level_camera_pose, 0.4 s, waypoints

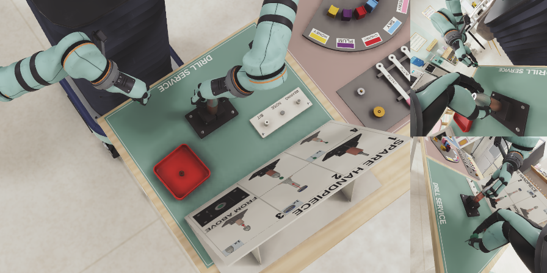R -138 1157 448, 5 100 -2, 93 -5 -36, 2, tips 12 28 104, 13 48 105, 6 38 53. L 27 1130 436, 1 100 0, 99 -1 12, 29, tips 13 -18 104, 20 -60 105, 5 -60 105. Base. Camera 1234, 1 95 30, 100 -1 0
R465789362505600498593495464002t500500500i500500500m500500500 L507783359501600500599499512029t500500500i500500500m500500500 B500500500

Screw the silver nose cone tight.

R465789362505600498593495464000t501509498i501492497 L507782359500600500553499585029
